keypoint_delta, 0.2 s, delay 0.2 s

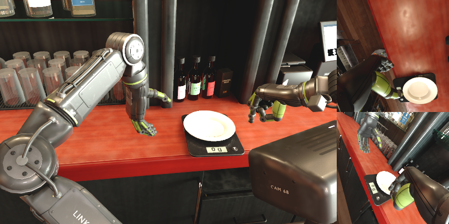R 238 383 560, -30 94 15, -69 -33 65, 0, tips 21 45 80, 18 48 124, 6 44 75, -10 40 67, -22 38 60. L -17 392 588, 69 62 37, 55 -79 29, 73, tips 15 -3 124, 21 -90 126, 4 -91 126, -13 -91 121, -28 -92 108. Camera 1628, 2 55 84, 100 -3 0

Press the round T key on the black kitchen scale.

done
